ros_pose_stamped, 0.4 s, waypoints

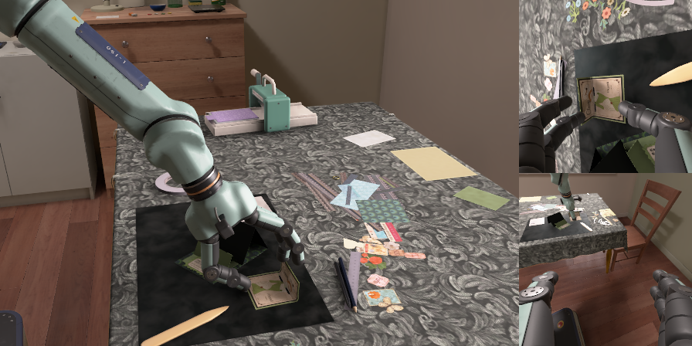R 473 16 238, 38 66 -65, 86 -50 -1, 152, tips 0 -92 177, 15 90 178, -15 90 178. L 556 702 35, 13 43 -89, -11 -89 -44, 66, tips 0 32 174, 15 -66 178, -15 -46 177. Camera 1233 421 549, -84 35 -41, 39 92 -1
right_pose: {position: {x: 0.4730, y: 0.0159, z: 0.2375}, orientation: {x: -0.787, y: -0.451, z: -0.362, w: 0.213}}
right_gripper: {position: 0.1523}
right_thumb: {thumb_x: 0.0000, thumb_y: -0.0918, thumb_z: 0.1767}
right_index: {index_x: 0.0152, index_y: 0.0901, index_z: 0.1782}
right_middle: {middle_x: -0.0152, middle_y: 0.0901, middle_z: 0.1782}
left_pose: {position: {x: 0.5565, y: 0.7023, z: 0.0350}, orientation: {x: -0.971, y: 0.066, z: -0.052, w: 0.225}}
left_gripper: {position: 0.0661}
left_thumb: {thumb_x: 0.0000, thumb_y: 0.0325, thumb_z: 0.1736}
left_index: {index_x: 0.0152, index_y: -0.0660, index_z: 0.1783}
left_middle: {middle_x: -0.0152, middle_y: -0.0463, middle_z: 0.1772}

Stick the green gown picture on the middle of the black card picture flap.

right_pose: {position: {x: 0.4736, y: 0.0168, z: 0.2373}, orientation: {x: -0.787, y: -0.451, z: -0.362, w: 0.213}}
left_pose: {position: {x: 0.5612, y: 0.7031, z: 0.0263}, orientation: {x: -0.977, y: 0.050, z: 0.053, w: 0.200}}
left_gripper: {position: 0.0516}
left_thumb: {thumb_x: 0.0000, thumb_y: 0.0287, thumb_z: 0.1728}
left_index: {index_x: 0.0152, index_y: -0.0655, index_z: 0.1777}
left_middle: {middle_x: -0.0152, middle_y: -0.0305, middle_z: 0.1762}
